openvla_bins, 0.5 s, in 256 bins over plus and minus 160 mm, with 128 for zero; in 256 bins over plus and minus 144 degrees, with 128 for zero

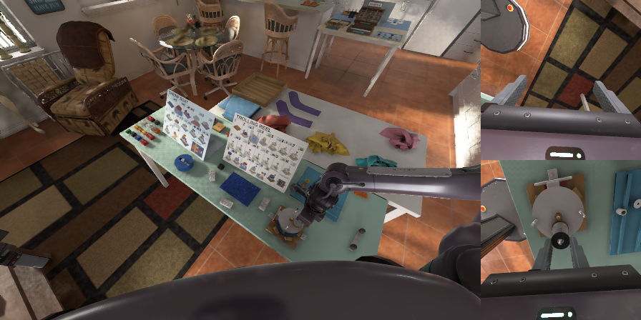R 251 234 685, 0 60 80, 65 -60 46, 28. L -560 247 434, 0 61 79, -98 -16 12, 110. Base. Camera 851, 0 -61 -79

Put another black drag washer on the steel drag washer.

127 131 131 128 128 128 56 128 128 128 128 128 128 255 128 128 128
